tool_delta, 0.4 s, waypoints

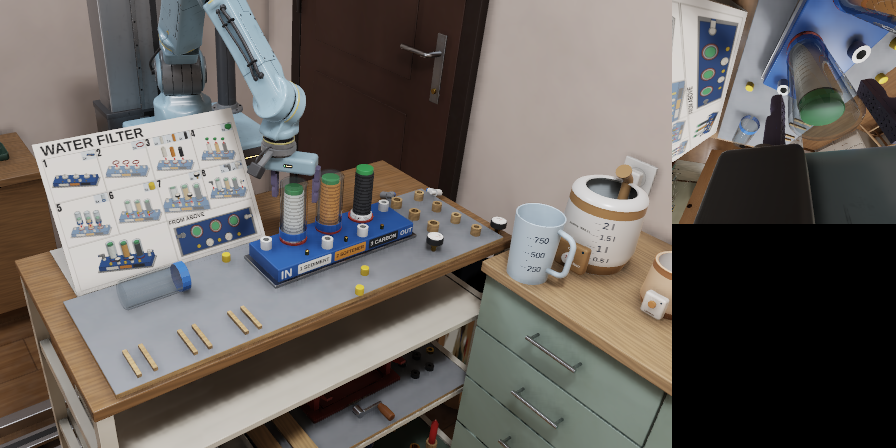R -87 621 1174, -1 100 0, 98 1 -19, 72. Base. Camera 1584, 3 51 86, 100 -5 0

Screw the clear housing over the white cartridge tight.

R492507500500500473483 B500501500
